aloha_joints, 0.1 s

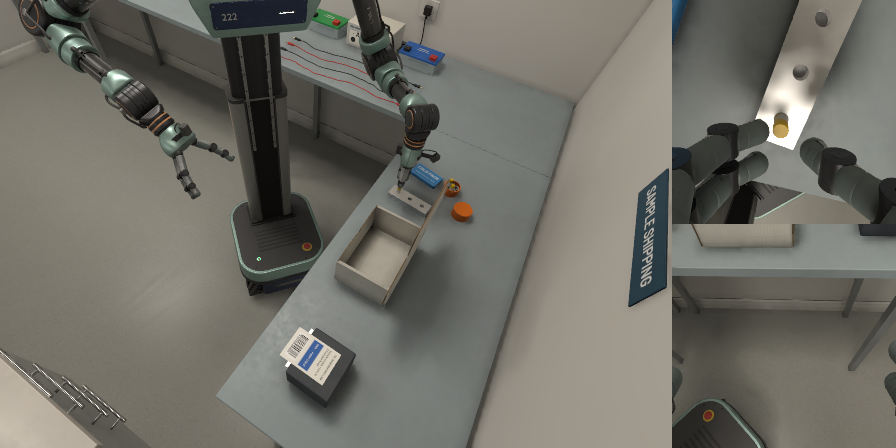R joints -46 50 137 47 -33 71, 328 -201 190, 53 53 -67, 71 -71 0, 126, tips 0 -75 146, 12 74 147, -12 74 147. L joints -4 24 104 24 -99 148, 395 350 82, 0 1 -100, 79 -61 0, 19, tips 0 19 145, 12 -17 147, -12 -17 147. Torso joints 881. Base. Camera 1029 -156 882, -53 25 -81, 33 94 7
[-0.075, 0.420, 1.818, 0.418, -1.720, 2.582, 0.15, 0.000, 0.019, 0.145, 0.012, -0.017, 0.147, -0.012, -0.017, 0.147, -0.807, 0.877, 2.385, 0.816, -0.578, 1.240, 1.00, 0.000, -0.075, 0.146, 0.012, 0.074, 0.147, -0.012, 0.074, 0.147, 0.881, 0.000, 0.000, 0.000]

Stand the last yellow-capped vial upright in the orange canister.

[-0.080, 0.390, 1.756, 0.385, -1.662, 2.552, 0.15, 0.000, 0.019, 0.145, 0.012, -0.018, 0.147, -0.012, -0.018, 0.147, -0.807, 0.876, 2.384, 0.816, -0.578, 1.239, 1.00, 0.000, -0.075, 0.146, 0.012, 0.074, 0.147, -0.012, 0.074, 0.147, 0.881, 0.000, 0.000, 0.000]
